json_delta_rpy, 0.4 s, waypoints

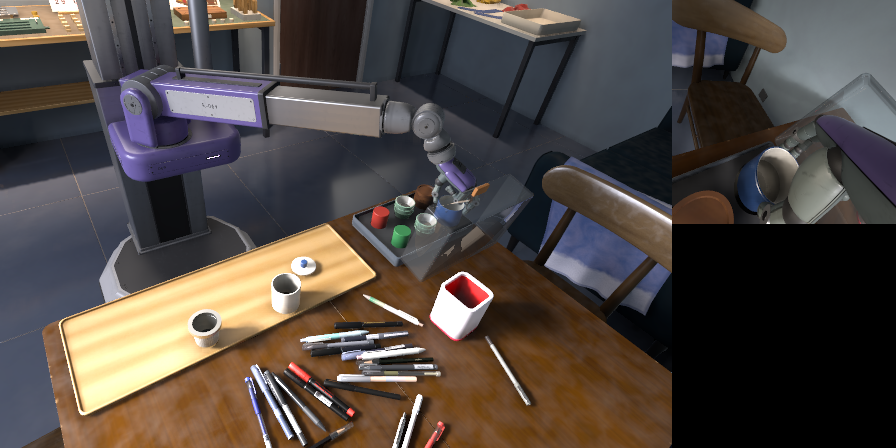R 712 535 79, -1 0 -100, 84 55 -1, 60, tips 15 9 122, 24 84 123, 6 84 123, -8 28 64, -17 31 56. Base. Camera 1216 -217 682, -61 47 -64, 54 84 10

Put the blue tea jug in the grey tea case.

{"arm": {"position": {"x": 0.8, "y": -0.5, "z": -10.8}, "rotation": {"roll": -0.1, "pitch": 0.2, "yaw": 0.0}, "grip": 0.49, "thumb": {"thumb_x": 0.1, "thumb_y": 15.4, "thumb_z": -1.5}, "index": {"index_x": -0.5, "index_y": -8.5, "index_z": 0.0}, "middle": {"middle_x": -0.1, "middle_y": -9.6, "middle_z": -1.4}, "ring": {"ring_x": -0.2, "ring_y": 0.2, "ring_z": -1.7}, "little": {"little_x": 0.7, "little_y": 0.0, "little_z": 1.6}}, "base": {"forward": -0.1, "left": 0.1, "turn_left": 0.0}}
